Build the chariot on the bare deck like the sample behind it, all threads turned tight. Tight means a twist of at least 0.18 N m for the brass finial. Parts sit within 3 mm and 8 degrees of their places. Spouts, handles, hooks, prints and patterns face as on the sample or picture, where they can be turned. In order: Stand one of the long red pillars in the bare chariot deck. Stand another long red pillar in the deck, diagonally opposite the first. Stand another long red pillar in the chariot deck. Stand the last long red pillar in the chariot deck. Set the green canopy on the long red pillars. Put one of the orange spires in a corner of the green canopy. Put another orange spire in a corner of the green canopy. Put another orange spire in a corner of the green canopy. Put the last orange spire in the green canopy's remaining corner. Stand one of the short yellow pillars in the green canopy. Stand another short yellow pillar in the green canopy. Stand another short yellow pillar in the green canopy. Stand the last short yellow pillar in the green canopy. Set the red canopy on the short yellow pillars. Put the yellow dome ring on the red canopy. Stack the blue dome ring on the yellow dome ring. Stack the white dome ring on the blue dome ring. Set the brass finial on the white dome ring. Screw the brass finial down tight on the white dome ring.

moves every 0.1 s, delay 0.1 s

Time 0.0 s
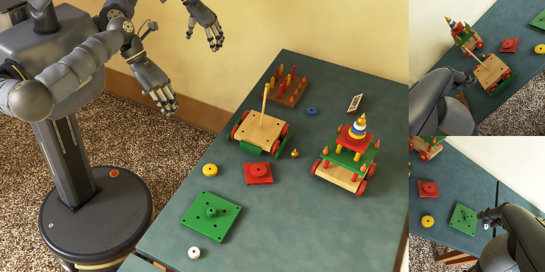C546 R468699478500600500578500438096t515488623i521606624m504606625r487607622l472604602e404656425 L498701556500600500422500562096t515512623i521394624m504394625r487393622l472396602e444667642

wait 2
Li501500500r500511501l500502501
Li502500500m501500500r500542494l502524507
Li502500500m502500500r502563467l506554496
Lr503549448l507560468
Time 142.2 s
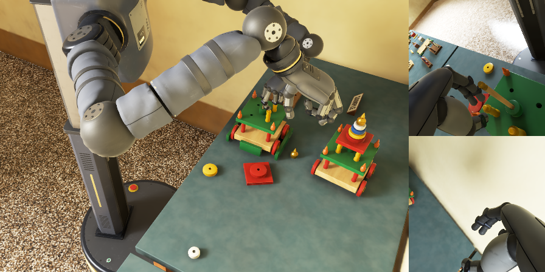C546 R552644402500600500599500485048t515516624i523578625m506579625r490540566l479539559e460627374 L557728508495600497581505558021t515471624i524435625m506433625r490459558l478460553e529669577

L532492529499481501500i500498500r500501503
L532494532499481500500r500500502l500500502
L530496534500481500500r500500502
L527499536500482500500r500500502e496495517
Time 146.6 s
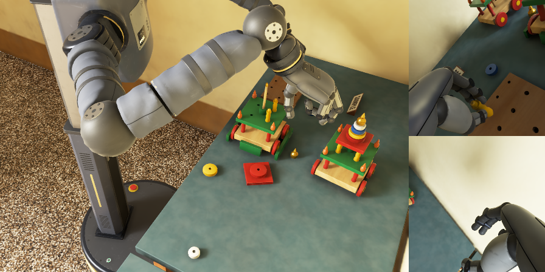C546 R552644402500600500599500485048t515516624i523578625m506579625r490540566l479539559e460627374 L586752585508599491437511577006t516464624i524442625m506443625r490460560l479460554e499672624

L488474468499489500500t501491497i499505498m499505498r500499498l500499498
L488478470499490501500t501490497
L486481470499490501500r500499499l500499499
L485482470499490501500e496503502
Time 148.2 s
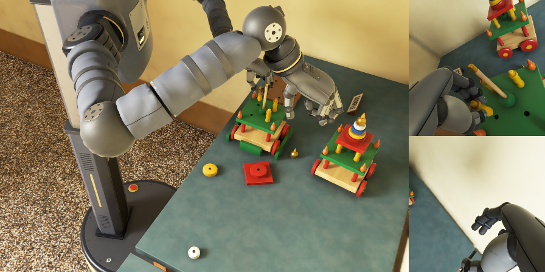C546 R552644402500600500599500485048t515516624i523578625m506579625r490540566l479539559e460627374 L548731527512599498402513514004t515463624i524443625m506444625r490457556l478458551e503684612

L500501501t500494498i499503499
L500503500
L499510499501500501500
L499514499501500502500
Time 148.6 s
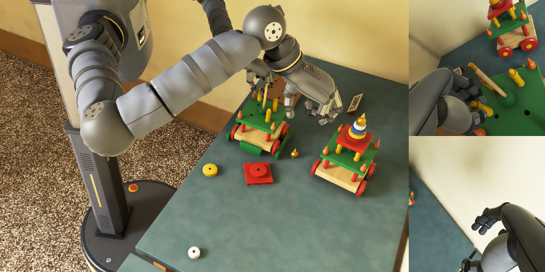C546 R552644402500600500599500485048t515516624i523578625m506579625r490540566l479539559e460627374 L548732527512599498402512514005t515463624i523443625m506443625r490457556l478458551e503684612

L500511500
L501506501
L502504502
L502505502
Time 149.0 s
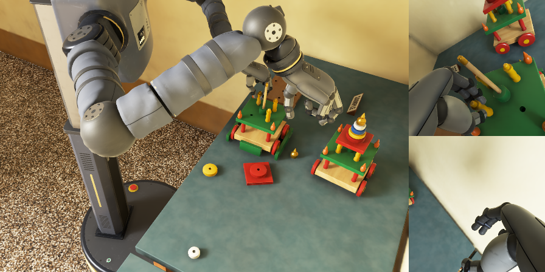C546 R552644402500600500599500485048t515516624i523578625m506579625r490540566l479539559e460627374 L548737527510599499402510514005t515463624i523443625m506443625r490457556l478458551e502686611

L500506500
L499507500
L499507500t500492498i499505499m500504498
L500506501t500491498
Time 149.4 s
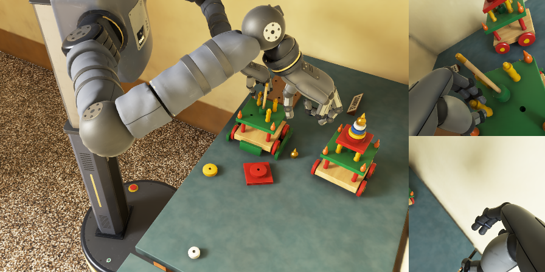C546 R551644402500600500599500485048t515516624i523578625m506579625r490540566l479539559e460627374 L549738527511599498402511514005t515463624i523442625m506443625r490457556l478458551e502686611

hold
Lm500505498
L501500500500500500500i499506498
hold
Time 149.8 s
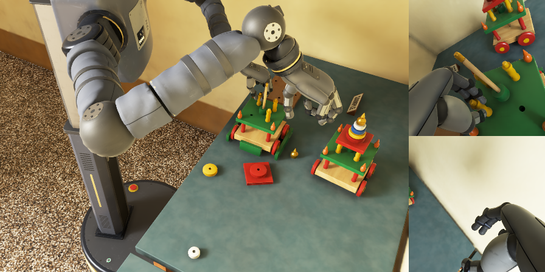C546 R551644402500600500599500485048t515516624i523578625m506579625r490540566l479539559e460627374 L549738527511599498402511514004t515462624i523442625m506443625r490457556l478458551e502686611

hold
hold
hold
L500500500
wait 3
L500501500t500494498i499503499m500503499
L500503501t500499500i500501500m500501500
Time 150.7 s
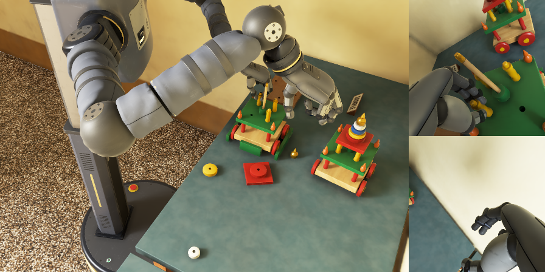C546 R552644402500600500599500485048t515516624i523578625m506579625r490540566l479539559e460627374 L549738527511599498402511514005t515463624i524443625m506443625r490457556l478458551e502686611

L500504501501499500500t500501500i500499500m500499500
L500504501t500502500i500498500m500498500
Lt500503500i500497500m500496500
Lt500505500i500496500m500495500r500500501l500500501
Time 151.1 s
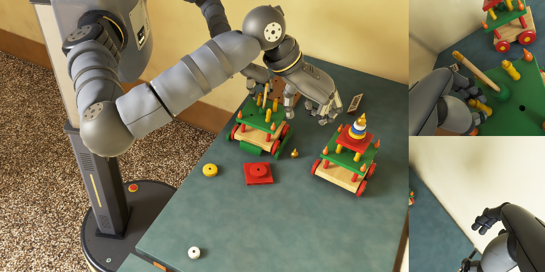C546 R552644402500600500599500485048t515516624i523578625m506579625r490540566l479539559e460627374 L549739527511599499401511513008t515465624i524441626m506442625r490457556l478458551e502687611

Li500496500r500503503l500501504
Li500498500r500503504l500501503
Lm501499500r500501507l501502505
Lr500500505l500500503
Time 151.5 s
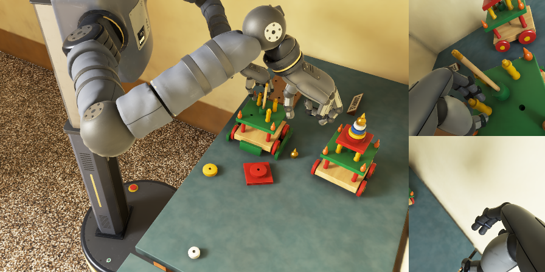C546 R552644402500600500599500485048t515516624i523578625m506579625r490540566l479539559e460627374 L549739527511599499401511513017t515469624i524437626m506437625r490460559l478459554e502687611

L500498500500500501500r500500504l500500503
L501493500500500502500l500500502
L501487500500500503500r500500502
L501485500500500503500
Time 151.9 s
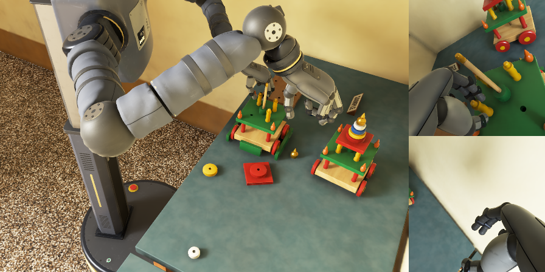C546 R552644402500600500599500485048t515516624i523578625m506579625r490540566l479539559e460627374 L549738527509600499401509513018t515470624i524437626m507437625r490460565l478460558e502686611

L501487500500500503500l501501501
L501493500
L500498500
hold
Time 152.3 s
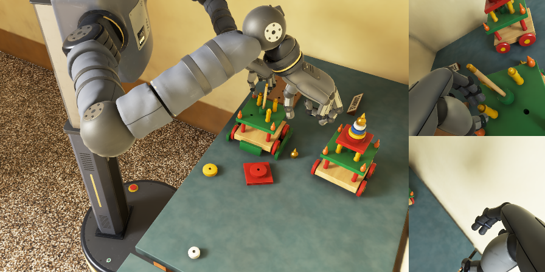C546 R552644402500600500599500485048t515516624i523578625m506579625r490540566l479539559e460627374 L549733527505600499401505513018t515470624i524437626m507437625r490460566l479461559e504684611

hold
Lt500495500i500506500m500505500
hold
Lt500495500i500506500m500505500
Lt500498499i500502499m500501499
Lt501494498i499504498m500503498r500500498l500500499
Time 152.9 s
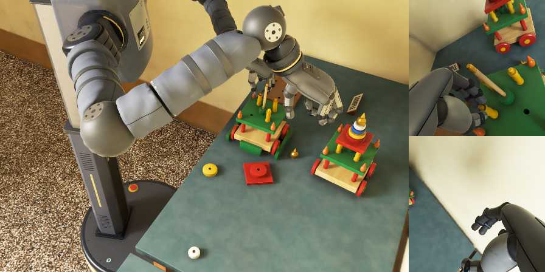C546 R552644402500600500599500485048t515516624i523578625m506579625r490540566l479539559e460627374 L549733527505600499401506513008t515465624i524442626m507441625r490460566l479461559e504684611

Lt501500500i500501500m500501500r499500500l500500501
Lt500497500i500502500m500502500l500499500
Lt500493498i499504499m499504499r500500498l500499498
Lt501490497i499505498m499505498
Lr500500497l501500497
Li499505498m500505497r500500497
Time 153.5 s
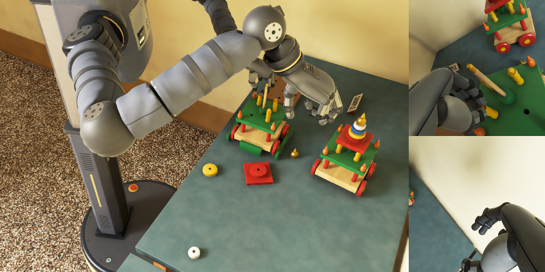C546 R552644402500600500599500485048t515516624i523578625m506579625r490540566l479539559e460627374 L549733527505600499401506513002t515461624i523445625m506443625r490460564l479460557e504684611

Lm500505498r500500497l501499498
L500502500r500500497l500500498
L498504500r500500497l500500498
L496507500
L497510500r500499497l500499498
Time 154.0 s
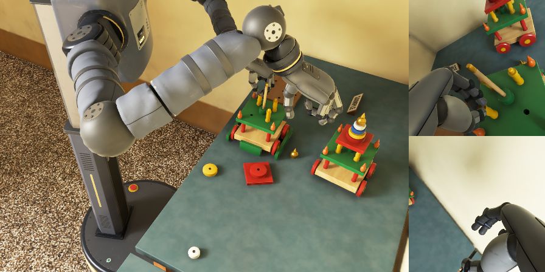C546 R552644402500600500599500485048t515516624i523578625m506579625r490540566l479539559e460627374 L549733527506600499401506513001t515461623i524446625m506443625r490460560l479460554e504684611

L498513500
L499514501
L499515501i499504499r500499499l500499499
L499516501
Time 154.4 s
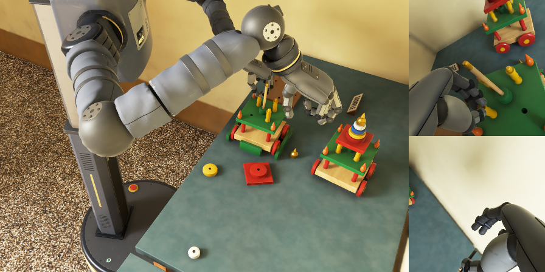C546 R551644402500600500599500485048t515516624i523578625m506579625r490540566l479539559e460627374 L548734527507600499401507513001t515461623i523446624m506443625r490459557l478459552e503685610

hold
Lr499499499
hold
L499514502
L499509501
L499505501
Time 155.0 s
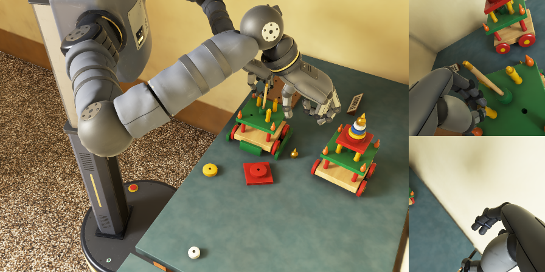C546 R551644402500600500599500485048t515516624i523578625m506579625r490540566l479539559e460627374 L548734527507600498401508513001t515461623i523446624m506443625r490458556l478458551e503685611

L499503501
L499502501
hold
hold
